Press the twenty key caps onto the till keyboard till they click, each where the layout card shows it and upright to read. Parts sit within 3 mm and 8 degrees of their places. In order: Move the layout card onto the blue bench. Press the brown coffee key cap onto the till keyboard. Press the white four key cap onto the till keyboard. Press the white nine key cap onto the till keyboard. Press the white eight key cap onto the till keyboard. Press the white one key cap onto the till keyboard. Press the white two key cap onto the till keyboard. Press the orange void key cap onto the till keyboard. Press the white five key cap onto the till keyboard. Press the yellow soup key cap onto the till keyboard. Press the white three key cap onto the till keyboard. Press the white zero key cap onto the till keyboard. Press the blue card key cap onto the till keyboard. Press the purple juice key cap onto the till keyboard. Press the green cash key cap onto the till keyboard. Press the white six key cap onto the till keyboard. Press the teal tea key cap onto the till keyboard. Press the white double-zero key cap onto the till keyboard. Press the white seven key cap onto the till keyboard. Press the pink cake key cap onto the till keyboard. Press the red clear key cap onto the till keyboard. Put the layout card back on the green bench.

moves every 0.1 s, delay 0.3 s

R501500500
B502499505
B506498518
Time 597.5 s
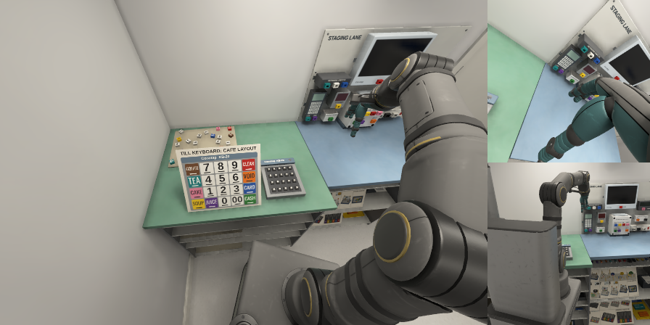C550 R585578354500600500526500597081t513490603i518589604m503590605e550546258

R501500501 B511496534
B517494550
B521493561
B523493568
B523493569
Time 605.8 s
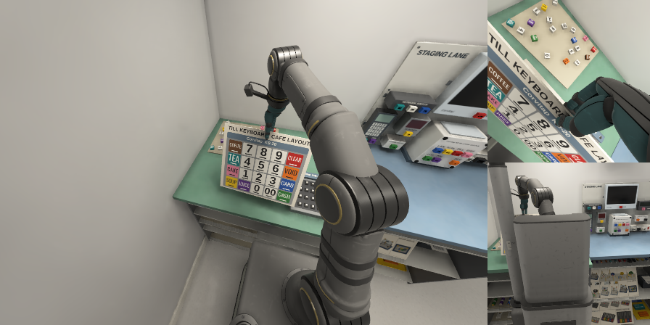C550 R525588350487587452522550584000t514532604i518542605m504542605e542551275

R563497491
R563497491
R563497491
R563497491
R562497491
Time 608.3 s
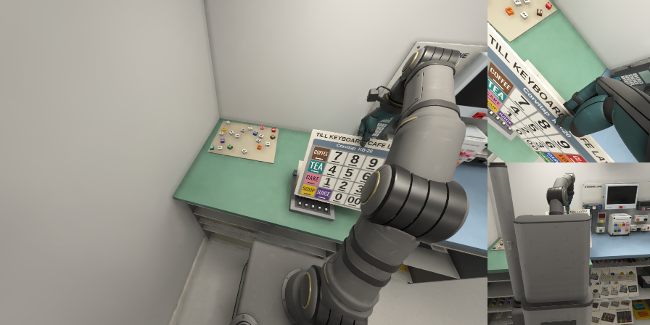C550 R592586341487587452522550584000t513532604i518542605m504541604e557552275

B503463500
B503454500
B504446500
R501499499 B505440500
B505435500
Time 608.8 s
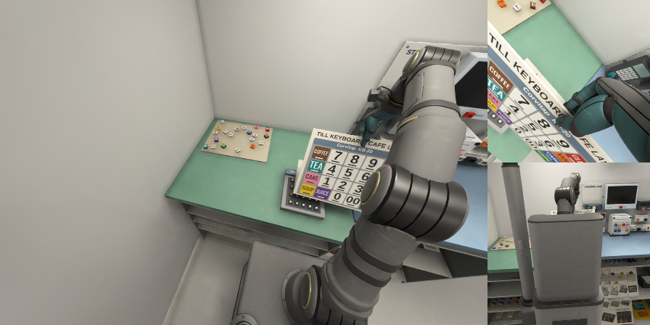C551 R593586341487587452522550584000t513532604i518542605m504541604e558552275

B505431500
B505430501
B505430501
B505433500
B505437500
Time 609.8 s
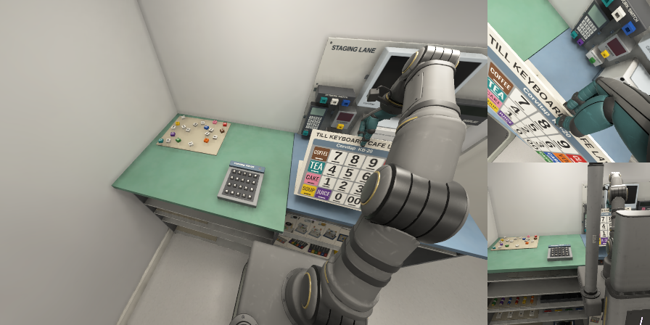C550 R592586341487587452522550584000t513532604i518542605m504541604e557552275

B501490500
hold
hold
hold
hold
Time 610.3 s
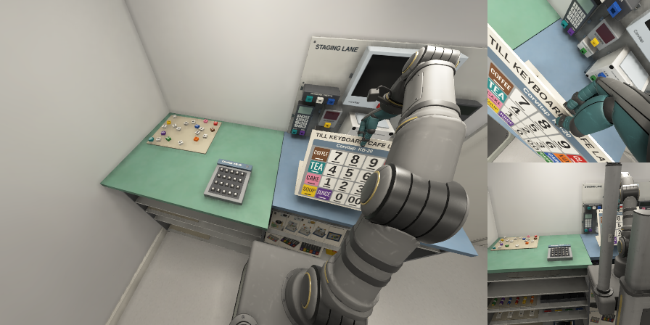C551 R592586341487587452522550584000t513532604i518542605m504541604e557552275

R506506498
R510514497
R510525497
R506531498500501500500
R502531499
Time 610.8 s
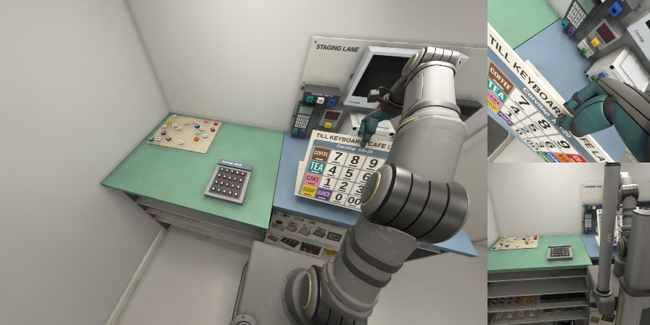C550 R594588340487587452522550584000t513532604i518542605m504541604e558552275

R500526500
R500516500
hold
R501501500i498482490
hold
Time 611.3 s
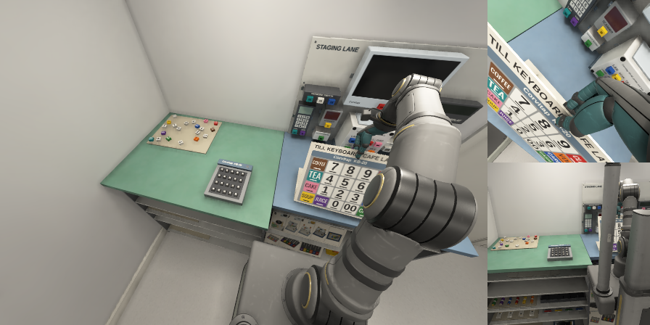C550 R595601340486587452523550583000t513532604i518542605m504541604e557551273

hold
hold
hold
hold
R501499500
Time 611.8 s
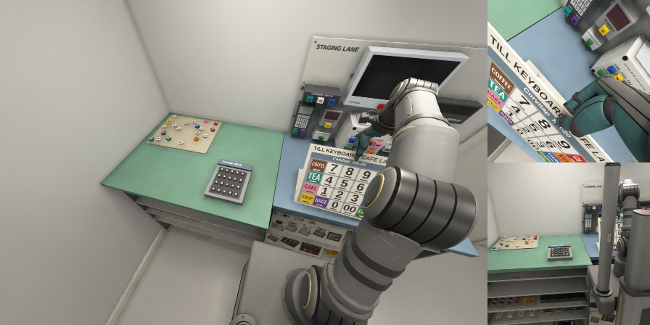C550 R595601340486587452523550584000t513532604i518542605m504541604e557551273

hold
hold
R501501501
R501502502
R501504503
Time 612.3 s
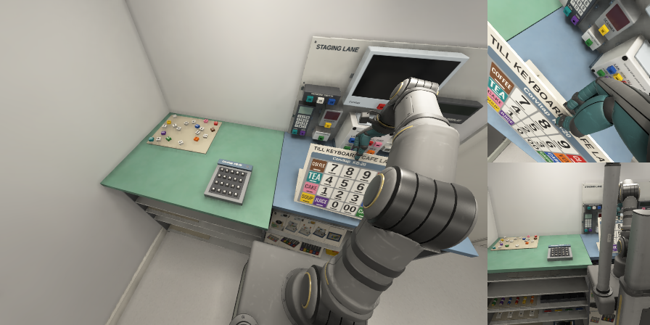C550 R595601340486587452523550584000t513532604i518542605m504541604e557551273

R501505504
R501505504
R502504505
R502503505
R502503506
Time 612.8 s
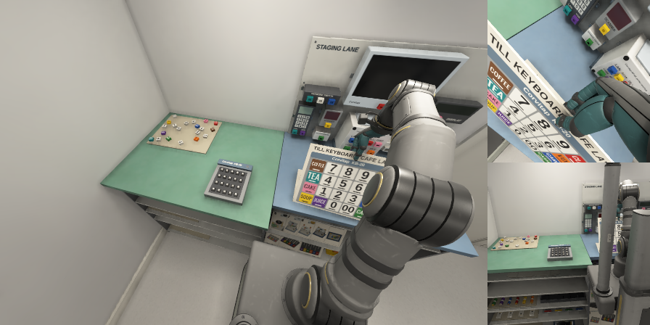C550 R596603341486587452523550583000t513532604i518542605m504541604e557552274

R502503506
R502503506
R502503506
R502504505
R501504504
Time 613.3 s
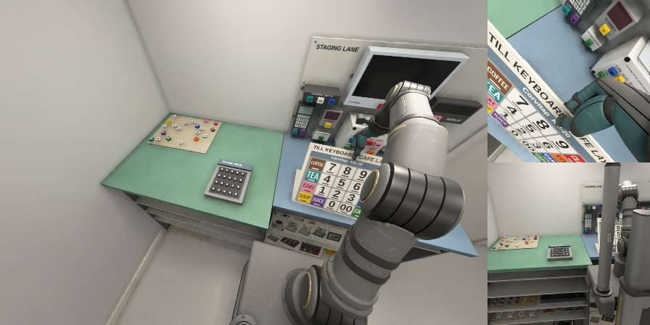C550 R596604343486587452523550583000t513532604i518542605m504542604e558553277

R501505502
R500506500
R500508500
R501499500
hold
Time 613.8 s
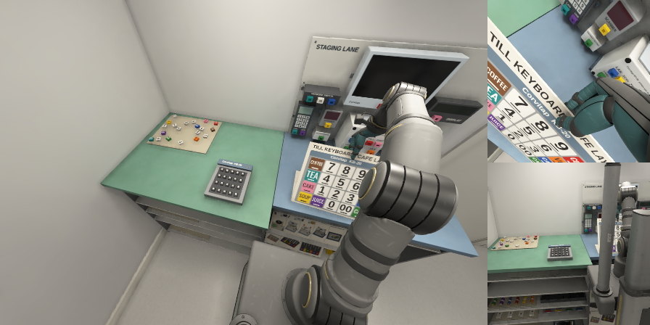C550 R597606345486587452523550584000t513532604i518542605m504541604e559554278

hold
R500500500
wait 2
Rt501518493i499490496m500494497
Rt500502500i500499500m500499500
Rt500499500i500501500m500501500
Rt500499499i500501499m500501499
Rt500499499i500502499m500502499
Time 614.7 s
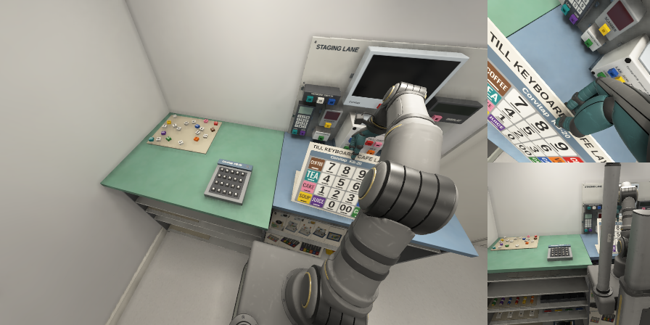C550 R597606345486587452523550584000t513531604i518542605m503542605e559554278

Rt500498500i500503500m500503500
Rt500493500i500510500m501510500
Rt500487501i500515501m500515501
Rt500490501i500513501m500514501
Rt500495500
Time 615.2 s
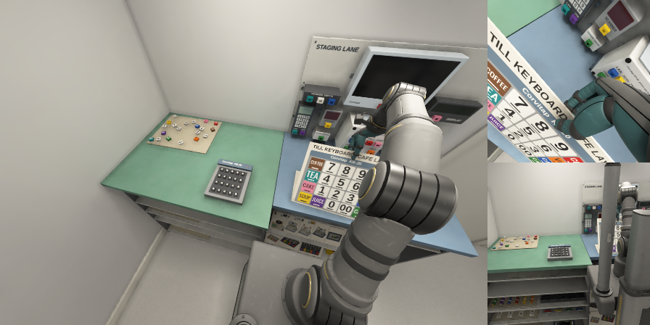C550 R597606345486587452523550583007t513527604i518547605m503547604e559554278

Ri500503500
hold
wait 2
R501497501
R502491504
R503483509
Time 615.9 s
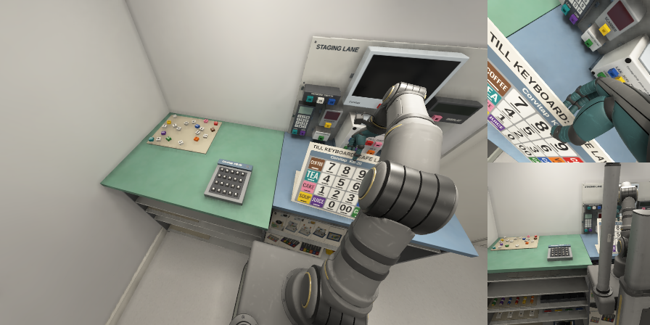C550 R597606345486587452523550583029t513518604i518560605m503561605e559554278

R504476514
R499471516
R487471516
R476472511501500500500
R472471502503499499500
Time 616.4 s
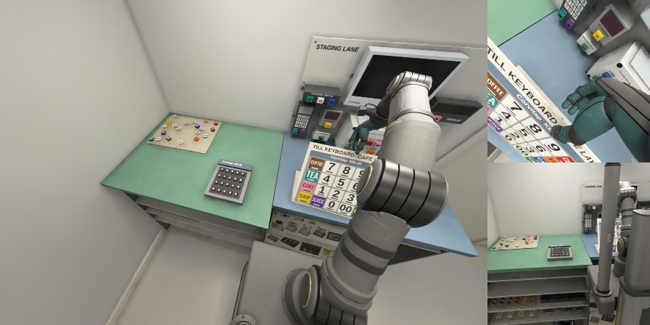C550 R598598349486587452523550583030t513518604i518560605m503561605e561557283

R470474492505499498500
R464481484508500497500
R457490480509500497500
R452496478510500497500
R455499479510500498500
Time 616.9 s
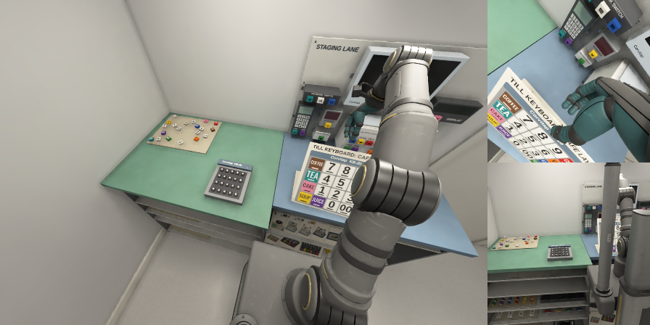C551 R585587350489589457523545586030t513518604i518560605m503561605e556553278

R463499483508500499500
R476499488506500499500
R488500495
R496500498
hold
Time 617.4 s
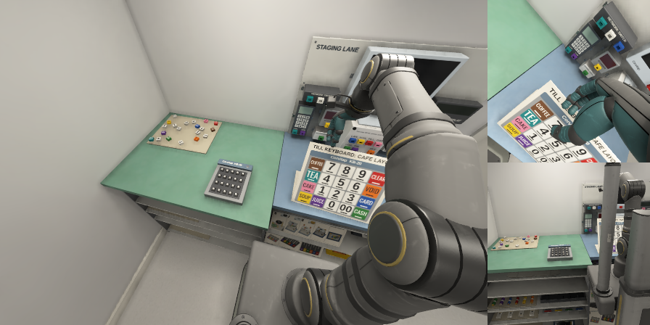C550 R567586342492595470525531592030t513518604i518560605m503561605e549546256

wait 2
Rt500499500i500501500
Rt500494501i499508501m500494497
Rt500484501i498518501m501482483
Rt500477500i496521500m502476467
Rt500478498i496520497m502484466
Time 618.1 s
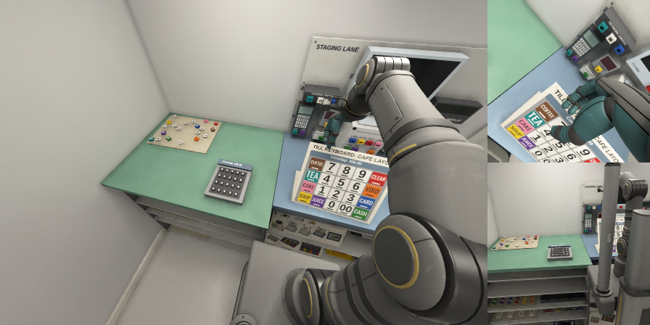C550 R566586341492595470525531592030t513518604i518561605m503560605e548546255

Rt500485498m501494478
Rm500500489
Rm500500495
Rm500500497
B500501500
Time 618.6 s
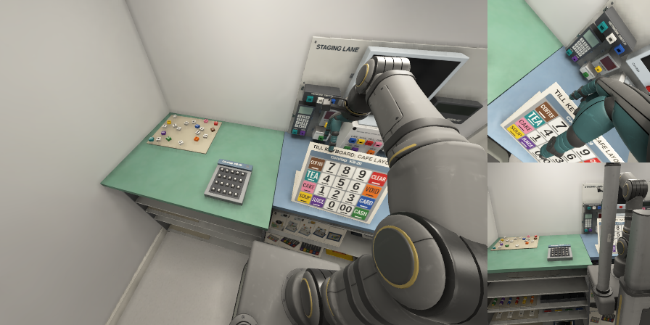C550 R566586341492595470525531592058t513491604i513586605m505536567e548546255

B500506500
B500513500
B500521500
B500529501
B500536501
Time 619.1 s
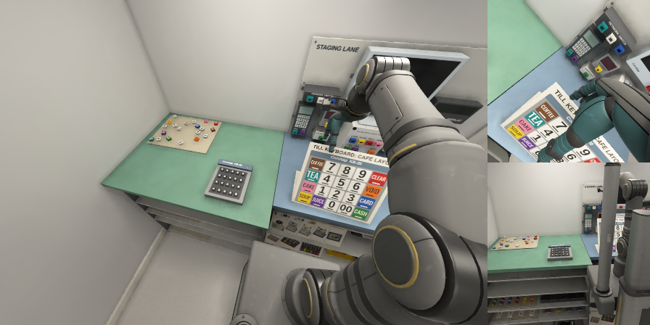C550 R566586341492595470525531592059t513489603i513586605m505536563e548546255

R499500501 B501542501
B501548500
B500554501
B500559501
B501564501
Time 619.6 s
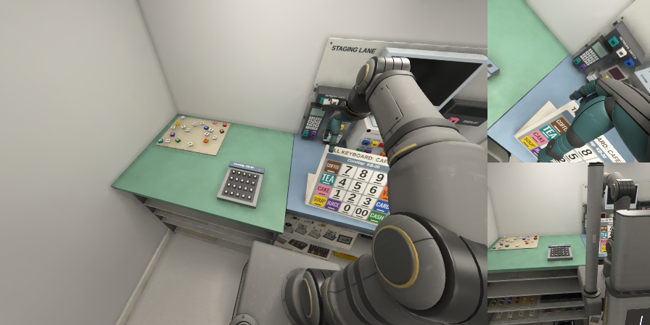C550 R566586341492595470525531592059t513489603i513586605m505536563e546546256

B501568501
B500571501
B500573501
B501574501
B501575501
